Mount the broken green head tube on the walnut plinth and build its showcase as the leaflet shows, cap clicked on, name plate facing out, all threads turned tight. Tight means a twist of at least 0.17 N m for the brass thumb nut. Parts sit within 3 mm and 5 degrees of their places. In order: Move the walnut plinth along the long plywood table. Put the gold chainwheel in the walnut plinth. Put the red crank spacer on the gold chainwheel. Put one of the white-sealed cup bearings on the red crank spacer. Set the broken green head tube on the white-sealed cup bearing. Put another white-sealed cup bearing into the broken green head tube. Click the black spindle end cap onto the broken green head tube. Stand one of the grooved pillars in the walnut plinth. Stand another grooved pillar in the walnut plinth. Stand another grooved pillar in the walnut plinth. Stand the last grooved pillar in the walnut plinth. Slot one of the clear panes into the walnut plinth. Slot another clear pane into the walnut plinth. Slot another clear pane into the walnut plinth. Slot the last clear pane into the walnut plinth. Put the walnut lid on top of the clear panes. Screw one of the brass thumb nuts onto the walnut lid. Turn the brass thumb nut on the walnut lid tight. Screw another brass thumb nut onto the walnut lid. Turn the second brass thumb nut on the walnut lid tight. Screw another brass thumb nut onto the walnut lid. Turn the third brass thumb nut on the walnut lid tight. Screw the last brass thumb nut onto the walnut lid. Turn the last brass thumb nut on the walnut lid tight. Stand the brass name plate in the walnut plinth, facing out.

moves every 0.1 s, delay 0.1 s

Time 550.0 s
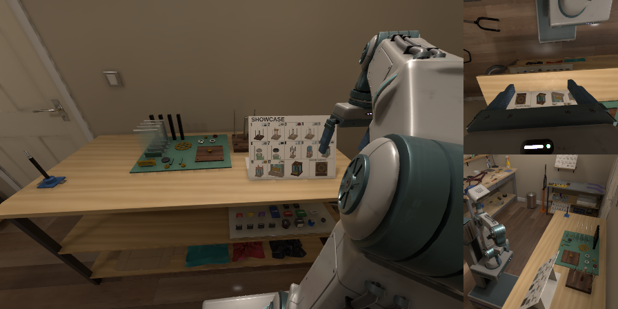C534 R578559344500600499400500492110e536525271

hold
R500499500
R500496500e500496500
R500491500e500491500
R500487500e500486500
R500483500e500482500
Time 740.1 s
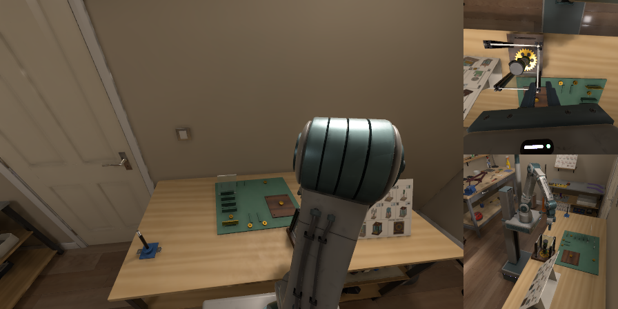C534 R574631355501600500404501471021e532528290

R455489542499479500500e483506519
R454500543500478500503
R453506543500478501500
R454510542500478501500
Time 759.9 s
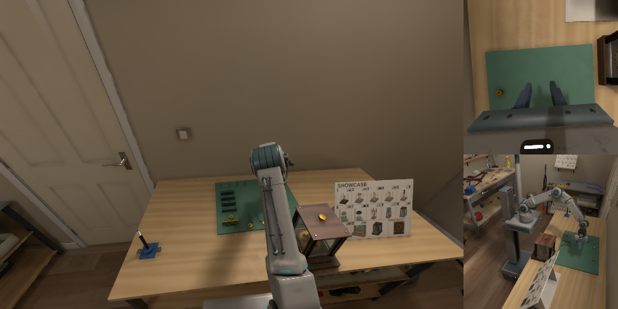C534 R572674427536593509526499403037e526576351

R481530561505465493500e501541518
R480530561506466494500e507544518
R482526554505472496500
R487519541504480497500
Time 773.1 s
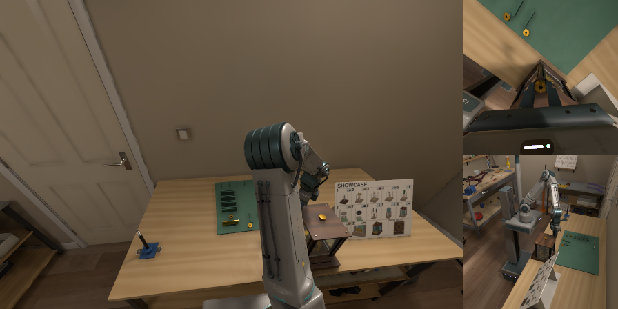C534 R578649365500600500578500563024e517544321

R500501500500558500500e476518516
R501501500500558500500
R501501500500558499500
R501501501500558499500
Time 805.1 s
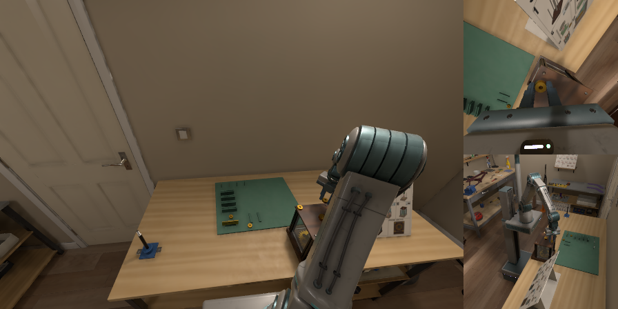C534 R607642367501600499565499424023e561539307

R503502499
R500502500
hold
hold
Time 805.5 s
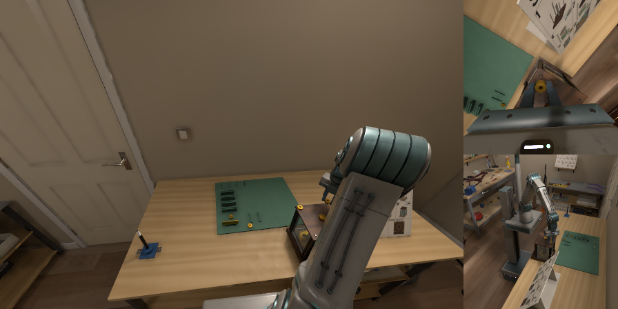C534 R608642367501600499568499427023e562539307

hold
R504508502
R507516504e513508506
R506516504e514507504
R503509502e510504500
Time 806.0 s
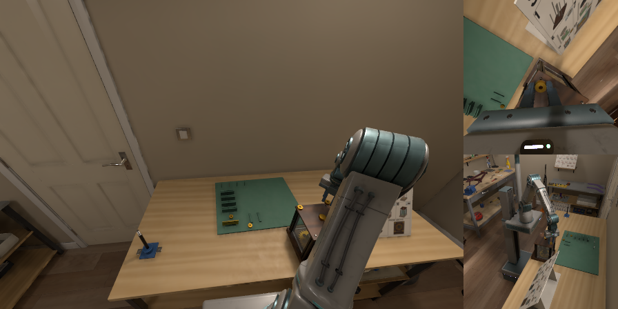C534 R610647368500600499568499427023e566541308

R500504500e506501498
R499503499e505501498
R500503500
R500503500500504500500
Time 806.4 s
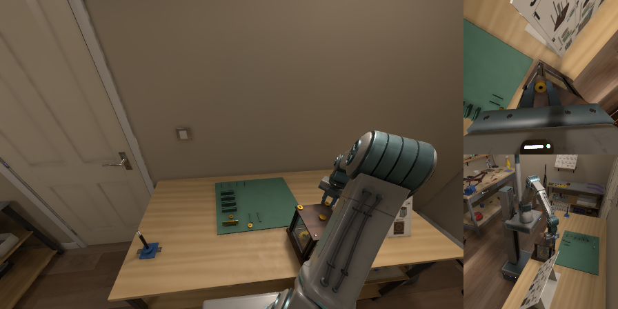C534 R610649368501600499568499426023e568542308

R500501500500524500500
R500501500500547500500
R500501500500559499500
R501501500500562499500
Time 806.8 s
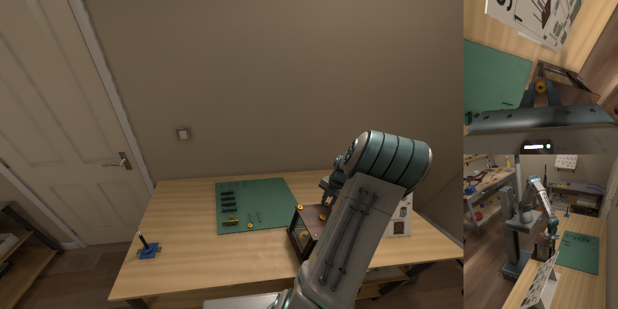C534 R610649368500600499530499405023e565542310

R501501500500563500500
R501501500500563500500
R501501500500562499500
R501501500500558499500
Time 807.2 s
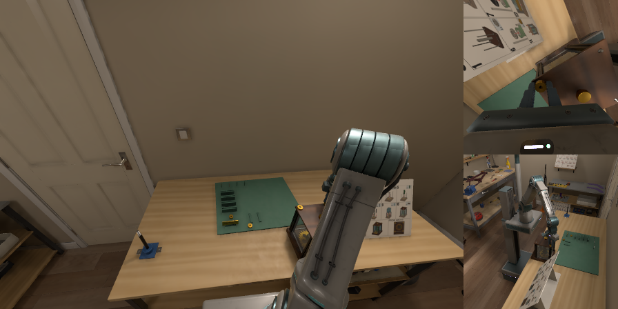C534 R610649369500600499445499417023e560542314

R501498500500537499500
R501496500500515500500
R501495499
hold
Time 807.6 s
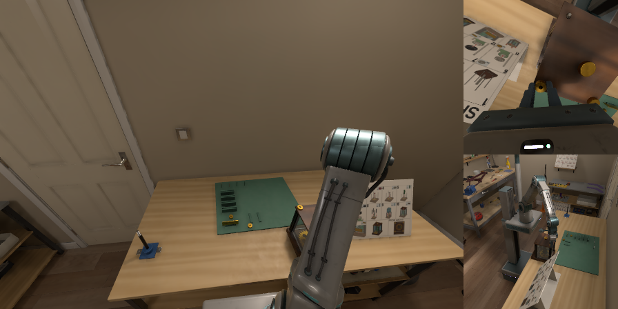C534 R610649368500600499414499449023e558543315

hold
R500498500500524499500
R500500500500549499500e487503511
R500501500500561499500
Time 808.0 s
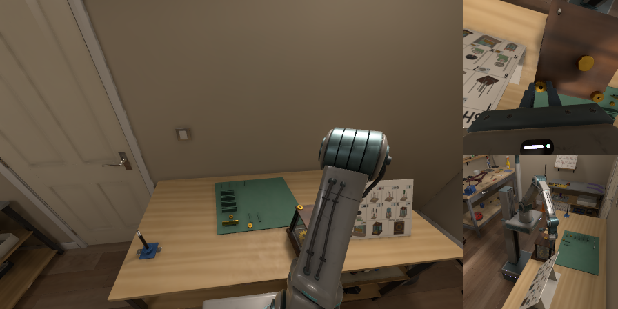C534 R610649369500600499402500480023e556543318

R500501500500562499500
R500501500501562499500
R500501499500561499500
R500501499500561499500
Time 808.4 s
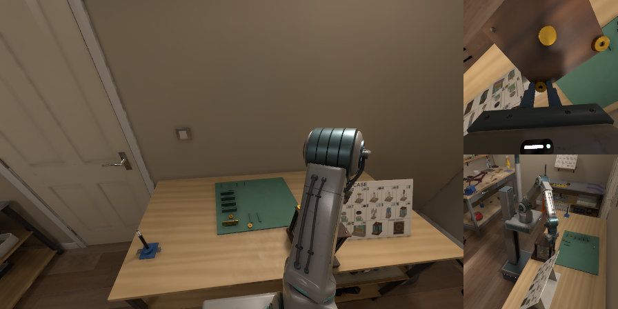C534 R610649369501600499423501563023e550545322

R500501499500562499500e483508515
R500501499500562500500
R500501500500562500500
R500501500500561500500
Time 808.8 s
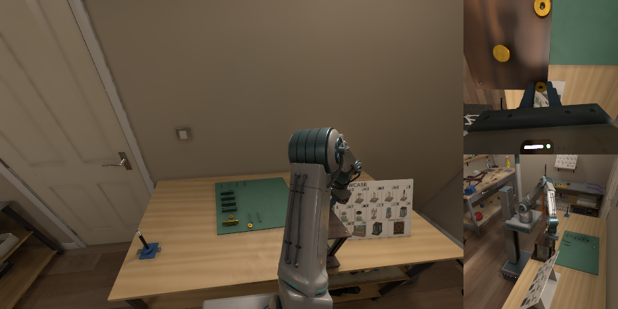C534 R610649368501600499501501600023e544548328

R500501500500561499500
R500501500500562499500e483513516
R500501500501562499500
R500501500501562499500
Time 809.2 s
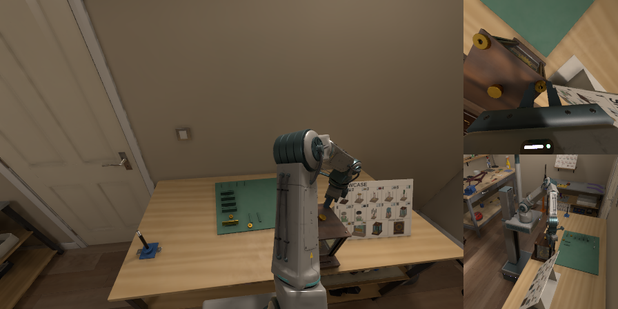C534 R610649368501600499578500563023e537553334

R500501500501561499500e484518517
R500501500501561499500
R500501501500562499500
R500501501500562499500
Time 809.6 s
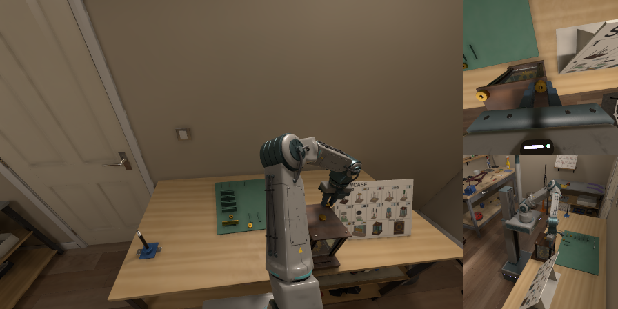C534 R610649368501600499598499479023e531560341

R501501501501562499500
R501501501501561499500e489522515
R501501501501557499500
R501501501500537499500
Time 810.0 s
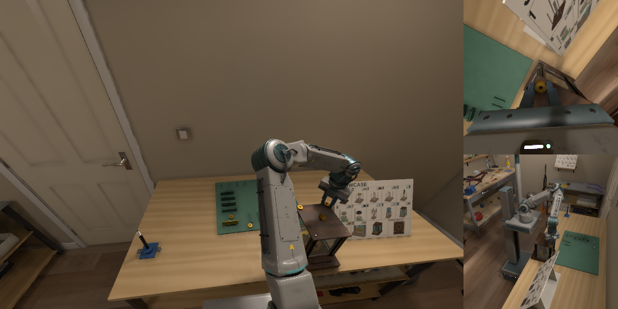C534 R610649368501600499547499412023e526568346

R501501501500515500500
hold
hold
R501501501500499500510
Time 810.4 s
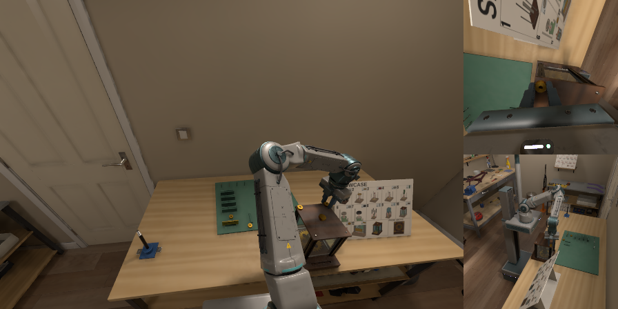C534 R610649369501600499535499406023e526569347

R501501501500499500508
R501501500500496500500
R500500499500476500500
R500500499500453500500
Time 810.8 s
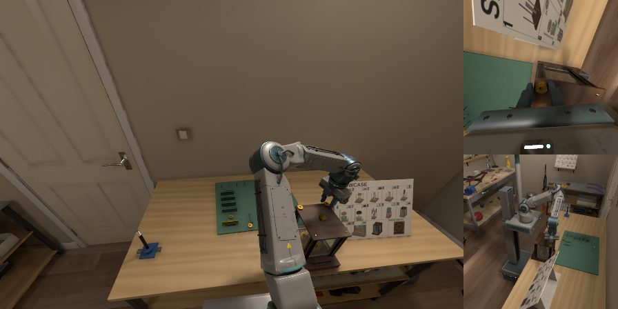C534 R610649369501600499547499412031e527568346

R500500499500440500500e509481488
R500500499499438500500
R499500500499439500500
R500499500500439500500
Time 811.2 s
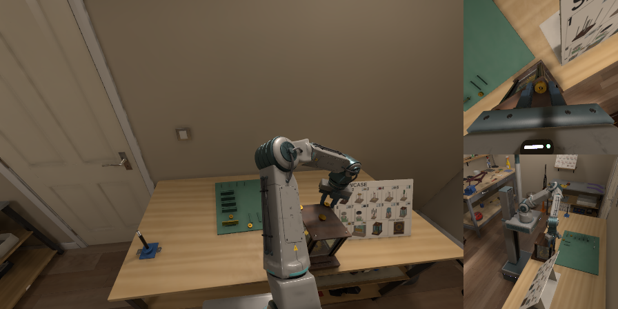C534 R610650368501600499598499479031e531560341

R500499500500438501500
R500500500500438500500
R500500500500439500500
R499500499499439500500e513488486
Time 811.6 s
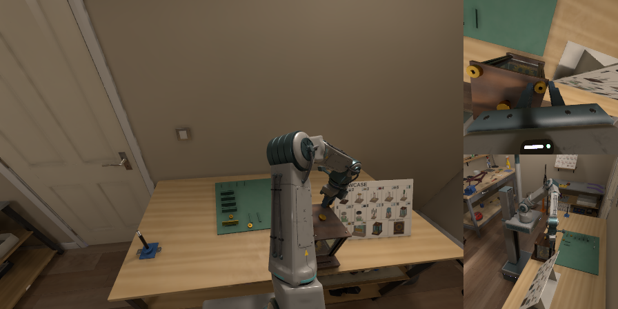C534 R610650368501600499578500563031e537553334

R499499500499438500500
R499500501500438500500
R500499500500439501500
R501500499499439501500
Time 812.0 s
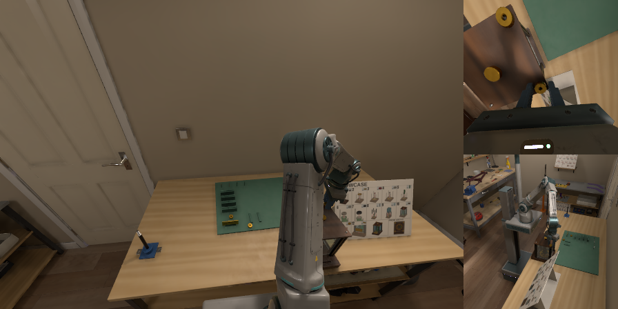C534 R610649369501600499500501600031e544548328

R500500500499439500500
R500500500500439500500e512493489
R499499500500439500500
R500500500500438500500
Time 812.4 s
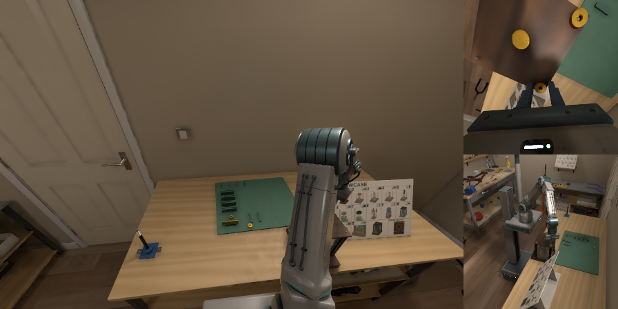C534 R610649368501600499423501564031e549545323

R500500500500438500500
R500500499499439501500
R500499500499439500500
R500500500500438500500
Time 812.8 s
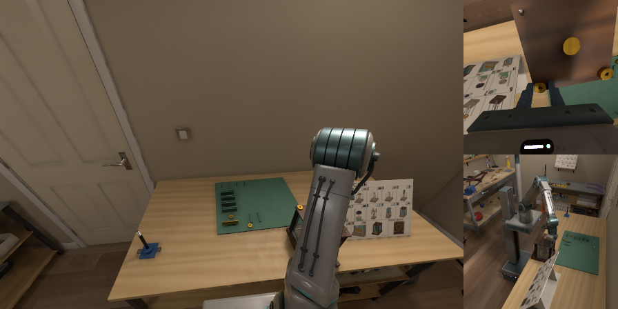C534 R610650368501600499402501480031e555543318

R500500500500438500500
R500500500500439501500
R499500500500439501500
R500500500500439500500
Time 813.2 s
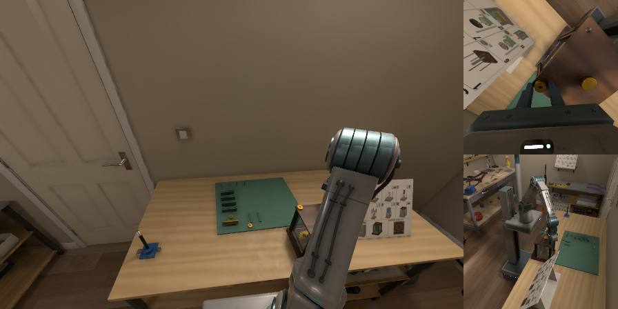C534 R610650368500600499453499412031e561542313

R500500499500439500500e509499492
R500500500500438500500
R499500500500438500500
R500499500500442500500
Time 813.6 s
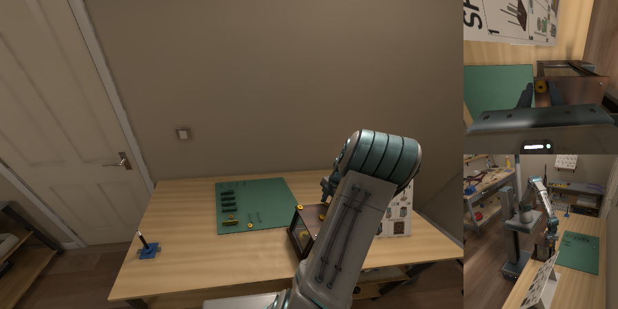C534 R610650368501600499539499408031e566542309

R500499499500459500500
R500500500500477500481e511501493
R500501500500490500500
R500500500
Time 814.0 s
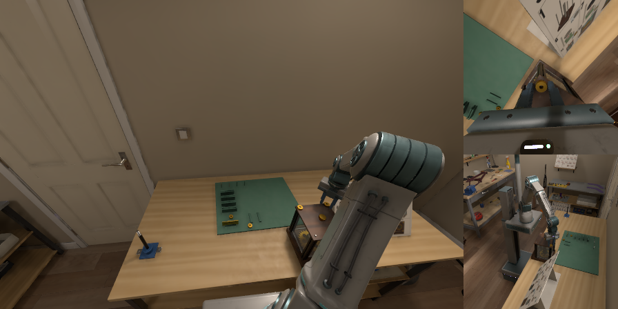C534 R610649368501600499573499432024e570542307

hold
R499500500500505500500
R499500500500524500500
R499500500500545500500
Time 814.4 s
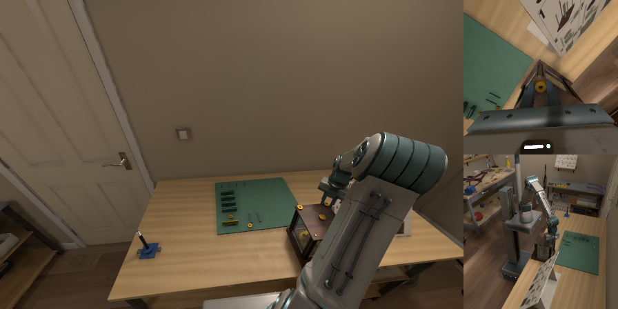C534 R609649368501600499564499423024e569542307

R500500500500556500500
R500500500500558500500
R500500500500559500500
R500500499501559500500
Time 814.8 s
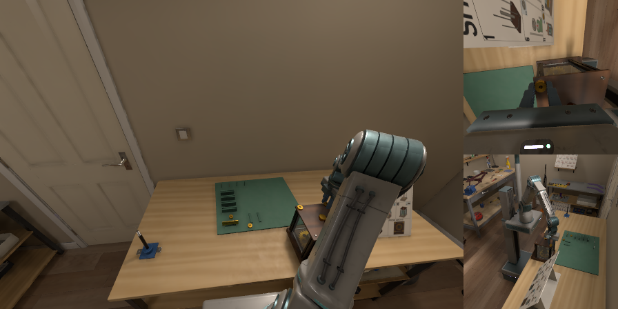C534 R610649369501600499487499401024e564542311

R500500499501559499500
R500500499500558500500
R500500499500558500500
R499500498500559500500
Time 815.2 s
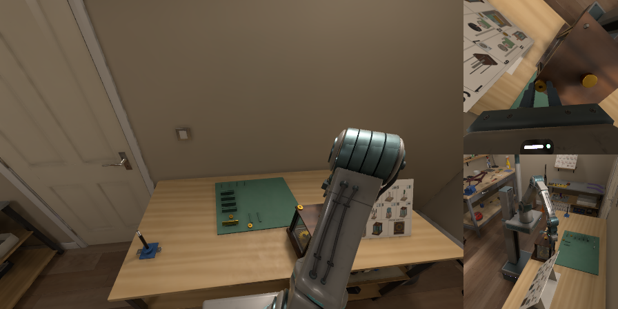C534 R610650369501600500418500443024e560542314

R499500498500559500500
R499500498500558500500
R499500498499558500500
R499500498499559500500e484504513
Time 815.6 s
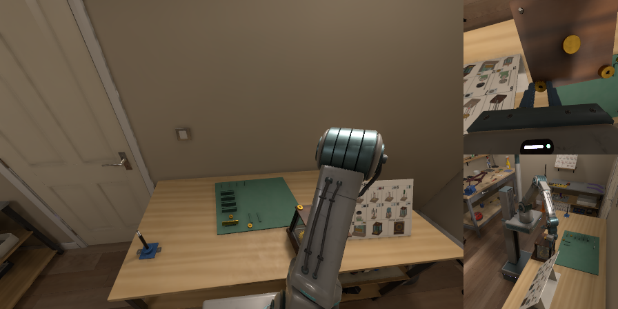C534 R610650369501600500403501524024e555543318

R498500498500559500500
R498500498500558500500
R498500498500558500500
R498500498500558501500
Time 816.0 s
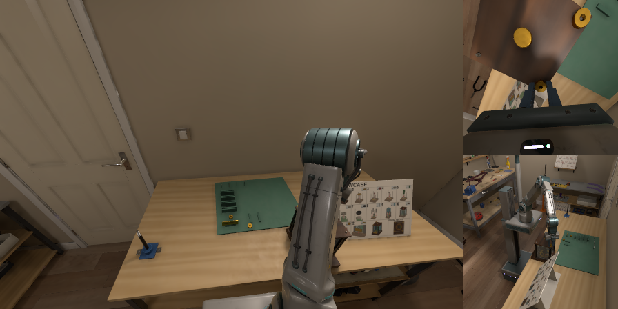C534 R610650369501600499454501589024e548545323

R498500498500559501500
R498500499500559500500
R498500499500558500500e483510515
R498500499500558500500
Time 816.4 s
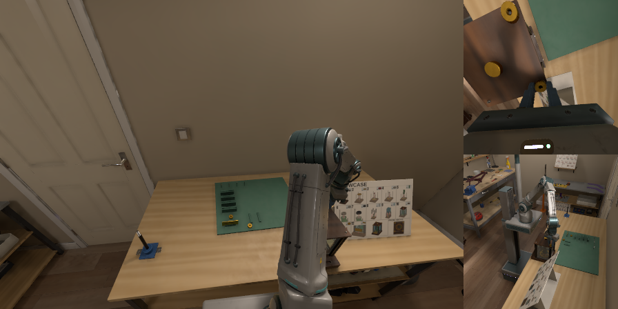C534 R610650368501600499535501594024e543549328

R498500500501558500500
R498500500501559500500
R498500500500559500500
R499500500500558500500
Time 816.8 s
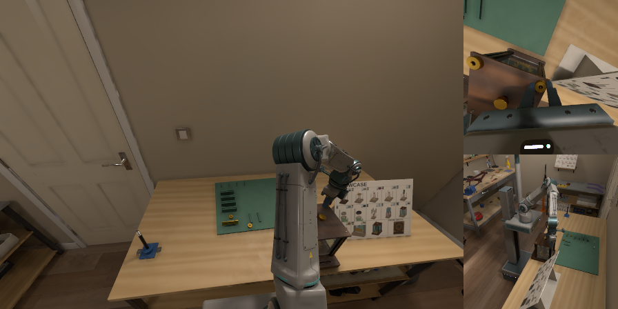C534 R610650368501600499594500535024e537553334

R499500501500558500500
R499500501500558500500e484518516
R499500501500558499500
R500500501500559499500
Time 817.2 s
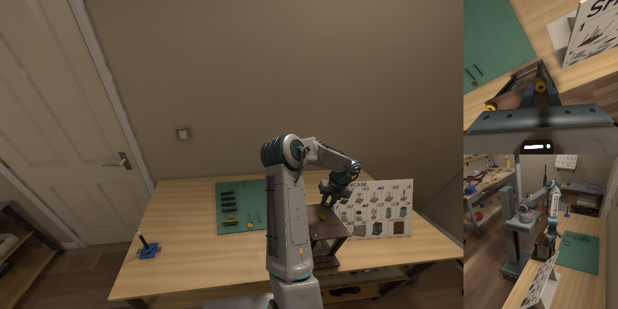C534 R609649368500600499589499454024e531560341

R500500501500559499500
R500500501500555499500
R501500500500535499500
R501500500
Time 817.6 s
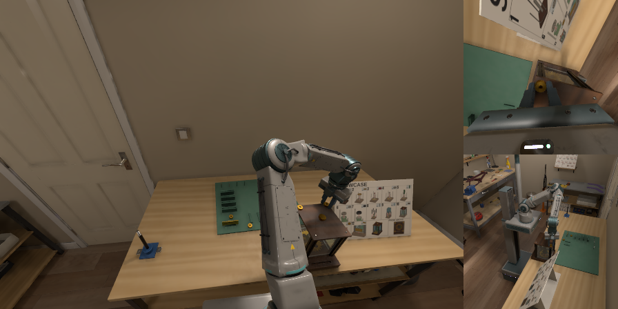C534 R609650368500600499537499407024e527566345

R501500500500502500500
hold
R501500500500500500510
R501500500500499500508
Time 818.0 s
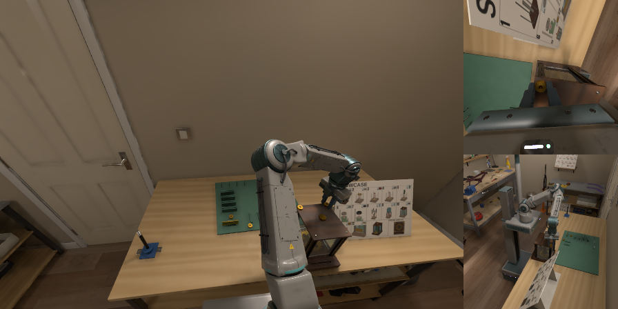C534 R610649368500600499535499406034e527566345

hold
hold
R499500500500496500500
R499500500500476500500e502494496
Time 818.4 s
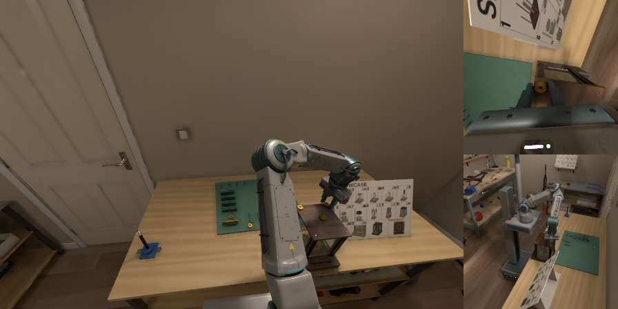C534 R610650368500600499537499407032e528566345

R500500500500453500500
R501500499500441500500
R501500499500438500500
R500500500500438500500
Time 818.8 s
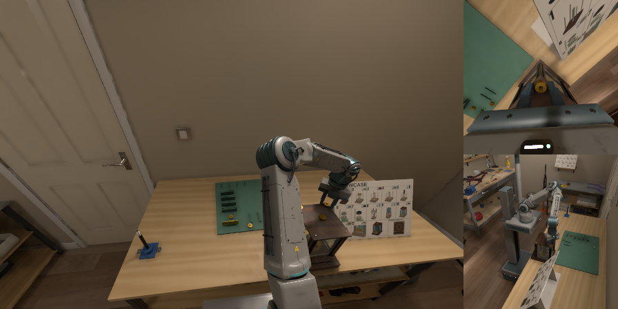C534 R610650368501600499591499458032e532559340

R499499500500438500500
R499499500500438500500e512485486
R500500500500438500500
R500500500499438500500
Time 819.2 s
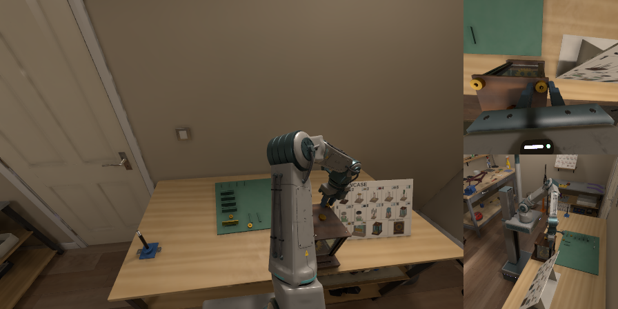C534 R610650368501600499589500545032e537553334

R500500500499438500500
R500499500500438500500
R500500500500438501500
R500500500500438501500
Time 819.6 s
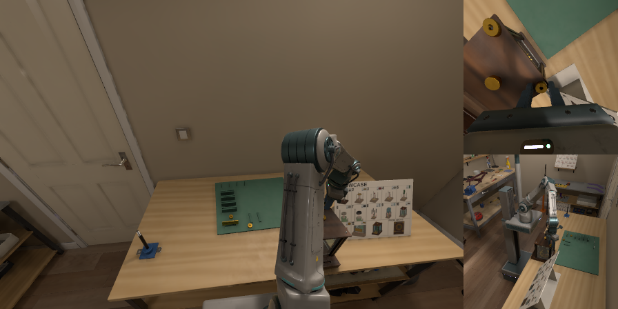C534 R610650368501600499521501598032e544548327

R500500500500438500500
R500499500500438500500
R499499500499439500500
R500500500499439500500
